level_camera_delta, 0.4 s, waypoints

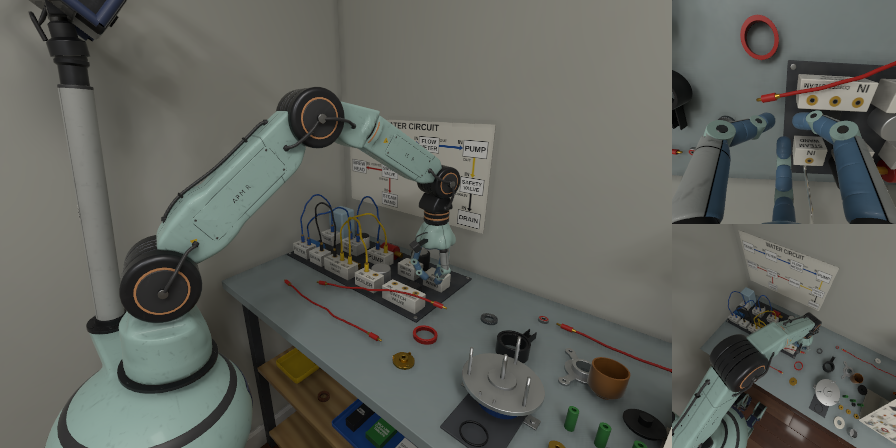R 226 475 790, 1 100 -1, -27 1 96, 24, tips 0 -20 146, 17 10 146, -18 10 146. Base. Camera 590, -2 38 93, 100 5 0

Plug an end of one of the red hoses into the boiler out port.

R499512491465499474501t500499500i500500500m500500500 B500500500
